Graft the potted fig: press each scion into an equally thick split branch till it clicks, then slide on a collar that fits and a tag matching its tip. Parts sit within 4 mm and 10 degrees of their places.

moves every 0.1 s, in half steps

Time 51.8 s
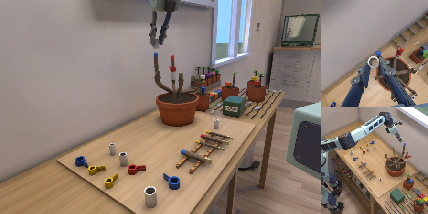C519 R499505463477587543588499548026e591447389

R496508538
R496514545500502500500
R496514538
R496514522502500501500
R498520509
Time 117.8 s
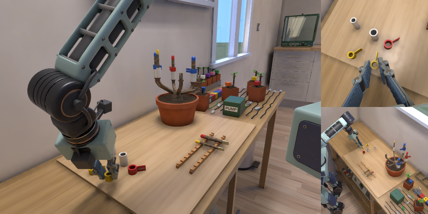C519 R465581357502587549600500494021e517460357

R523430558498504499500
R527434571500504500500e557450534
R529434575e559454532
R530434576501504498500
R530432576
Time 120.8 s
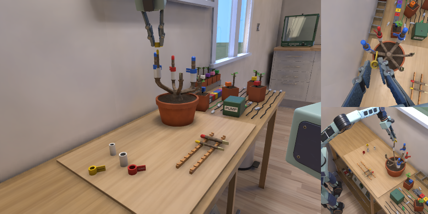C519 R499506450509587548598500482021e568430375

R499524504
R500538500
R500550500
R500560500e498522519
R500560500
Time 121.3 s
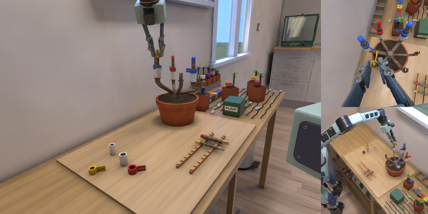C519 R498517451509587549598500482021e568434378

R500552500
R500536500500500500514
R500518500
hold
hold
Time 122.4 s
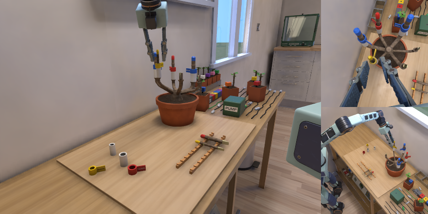C519 R499519446506589546599500486027e571432377

R526502462482478501500
R532516459479474501500
R533522457477474500500
R532524459477474497500
R533528457475472496500
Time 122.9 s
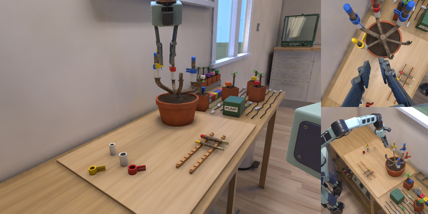C519 R507522435498596529600500510025e584430377

R533532457475472496500e544524518
R536536457476472495500e539528522
R534544458478472493500
R533550457478474493500
R533554457478474493500
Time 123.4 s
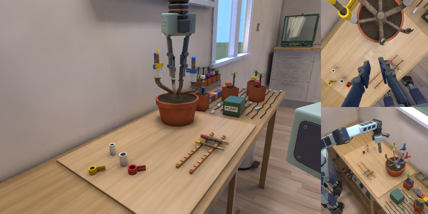C519 R516531424497599510594499533025e594437383

R536562457477472490500
R534568458478472489500
R533574457480472487500
R533578457483472487500
R536582457483474487500
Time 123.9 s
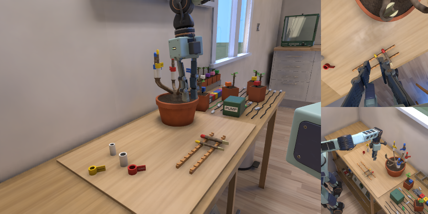C519 R526552412509599489581499558025e594448389

R536584457481474485500e487558527
R534584458482472484500e479562527
R533582460485474483500
R528570466488478486500
R521550476492484491500
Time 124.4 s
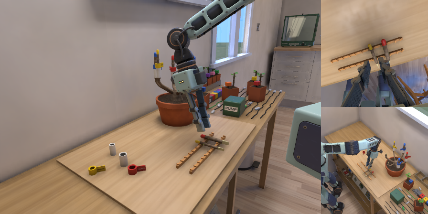C519 R535574401527594478565499576025e589463396

R513526487496490495500
hold
R498500499500500500500
hold
hold
hold
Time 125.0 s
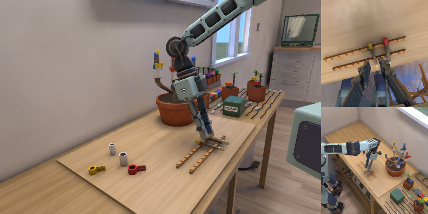C519 R536577399530593478562499579025e587465396

R500516500
R500534500
R500542500
R500536500
R500528500
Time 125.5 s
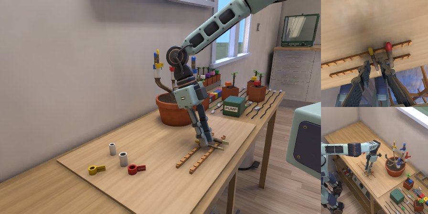C519 R536585399530593478562499579025e585470397

R502520501
R500512500
hold
hold
R500498500500500500475
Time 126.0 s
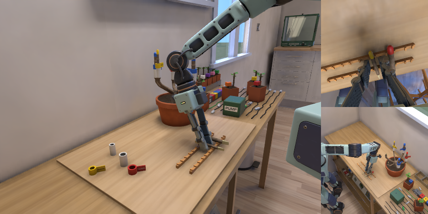C519 R536588399530593478562499579025e585471398

hold
hold
hold
hold
hold
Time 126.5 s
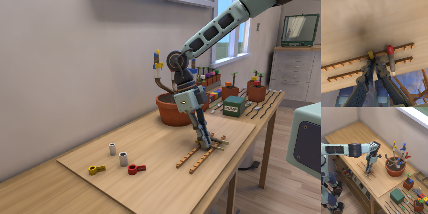C519 R536587399530593478562499579008e585471398

hold
hold
R499474504503504502500
R500448510505508506500e532462491
R502442517509514512500e547454488
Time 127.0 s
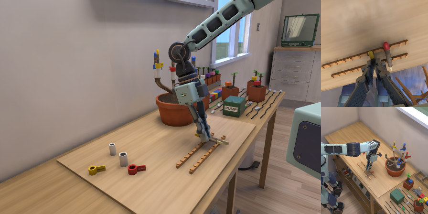C519 R536580400526595480565499576008e588467397

R501452521513520515500e555454484
R501458526517526518500e556452480
R502460527518526516500
R501458528519526517500
R501460528521526516500
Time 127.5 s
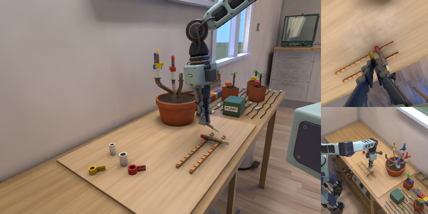C519 R536570407508599491579499561008e601454391

R502460527521526516500
R501460528522526514500
R501458528523528513500
R501460528524526511500
R501460528523526510500e504452465
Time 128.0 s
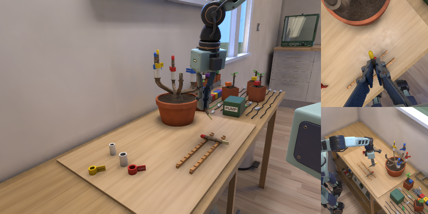C519 R537558415495599514593499537008e607439382

R501460528524526508500e498454466
R503462530525526507500e487452465
R504462528525526507500
R502464527526526505500
R503464530528528503500
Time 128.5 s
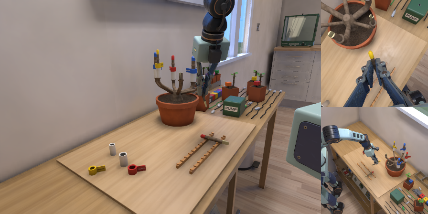C519 R537547423495592538599500513008e603426372

R501464528526528502500
R504464528524526501500
R504466528526526499500
R504468528527528498500e467496500
R503468530527528498500
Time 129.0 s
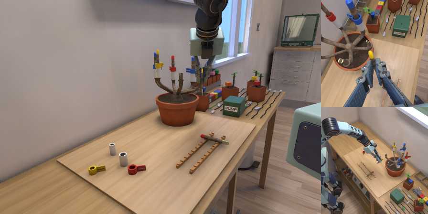C519 R538538430507580559599500488008e594421368

R503468530528526496500
R504468528528526493500
R502470527526526492500
R504470528524526491500
R505470526524526491500
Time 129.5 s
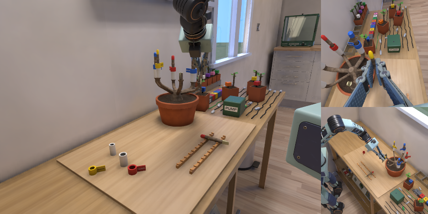C519 R539529438528563572593500464008e582424371

R505468526526526489500
R505470526524528488500
R505470526523528487500
R503470525523526487500
R501474521520520487500
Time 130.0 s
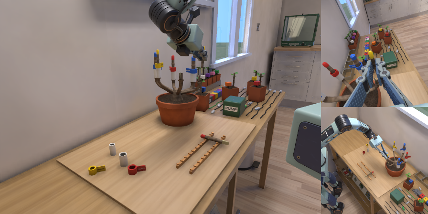C519 R540522445550545574583501444008e568432376

R502482517513514490500
R503490510508508493500
hold
hold
hold
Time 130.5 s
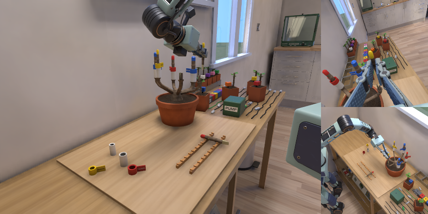C519 R541519447557537573578500438008e564435377

R487510497
R475520496
R480526497
R493528500e492524514
R500530500
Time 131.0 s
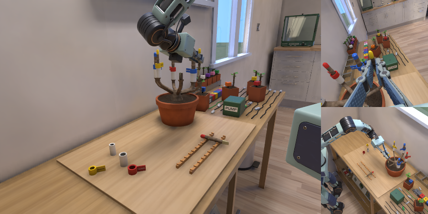C519 R537525446558537573578500438008e560440379

R500530500
R498528499
R500526500
R500528500
R500534500
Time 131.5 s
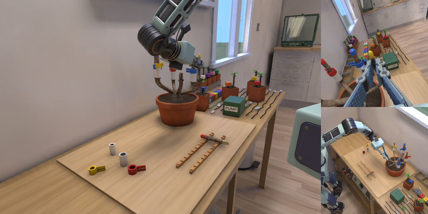C519 R537530446558535574578501438008e558444381

R500534500
hold
hold
R502514501
R502496501
R500492500
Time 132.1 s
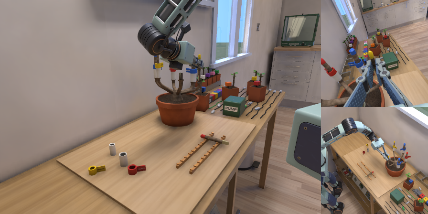C519 R537529446557537573578501438008e559443381

hold
hold
R500492497500500500515
hold
R501500498500500500500
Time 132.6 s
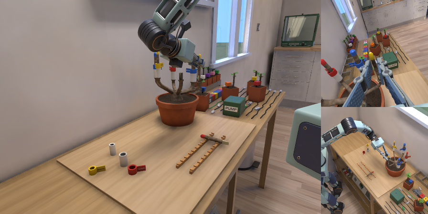C519 R537528446557538573578501438016e559442380

hold
R500502500
hold
hold
hold
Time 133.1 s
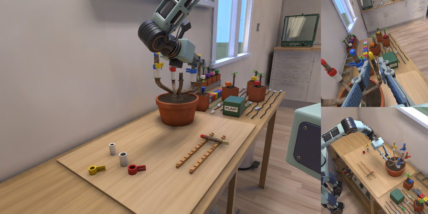C519 R537529446557538573578501438023e559442380

R479486479499498502513
R454472458496494502500
R438476445494488505500e489478482
R430496447490482507500e491484486
R426514449487478507500e488490489
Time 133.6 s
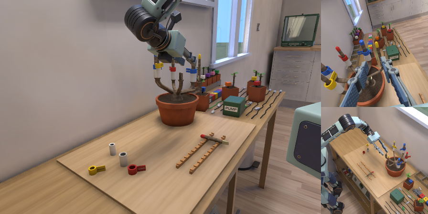C519 R525525436549543576583501445036e557438377

R422526448486474509500e489496492
R422536451484472508500e491502496
R428546453482472507500e490508500
R430554454482472507500e489512504
R431558455482470507500e491516508
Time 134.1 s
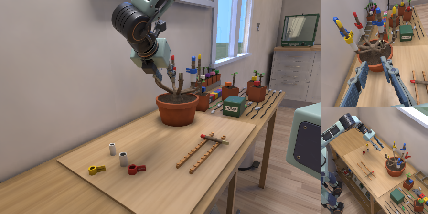C519 R503537421524558578596500470036e553439376

R433558456481470505500e492520511
R434558457479472504500
R433558456479472504500
R432558453480470503500
R432558453480470503500
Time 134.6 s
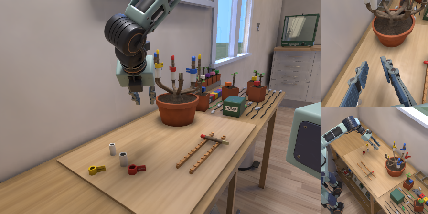C519 R485553409502572569600500497036e549446378

R433558456482470501500
R433558456480470500500e485542513
R434558455481470498500
R436558456481472498500
R436556456481472498500
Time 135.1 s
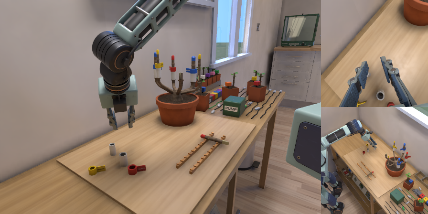C519 R467568397487583554597499524036e543457380

R445546463484476498500
R461534472487482497500
R479518484494490498500
hold
hold
